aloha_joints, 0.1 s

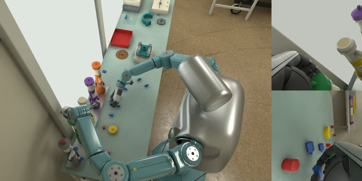R joints 64 29 -74 74 101 -40 -106, 585 -62 16, 56 25 -79, -39 92 0, 2, tips 17 34 105, 20 59 107, 6 44 70. L joints 118 45 -102 89 82 -60 36, 627 226 281, 0 0 -100, -98 22 0, 44, tips 12 -17 124, 23 -75 125, 4 -77 126. Torso joints 259. Base. Camera 194 563 1254, 18 -52 -83, -93 -36 3
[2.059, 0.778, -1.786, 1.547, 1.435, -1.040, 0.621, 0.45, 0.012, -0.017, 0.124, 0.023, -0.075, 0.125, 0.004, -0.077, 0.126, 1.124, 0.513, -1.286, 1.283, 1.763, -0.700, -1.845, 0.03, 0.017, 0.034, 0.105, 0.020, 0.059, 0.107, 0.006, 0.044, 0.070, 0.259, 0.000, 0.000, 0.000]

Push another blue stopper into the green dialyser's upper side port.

[2.060, 0.779, -1.785, 1.546, 1.440, -1.041, 0.613, 0.30, 0.017, -0.053, 0.113, 0.021, -0.052, 0.119, 0.005, -0.063, 0.121, 1.202, 0.495, -1.327, 1.377, 1.691, -0.685, -1.632, 0.00, 0.019, 0.040, 0.102, 0.019, 0.052, 0.103, 0.006, 0.044, 0.067, 0.258, 0.000, 0.000, 0.000]
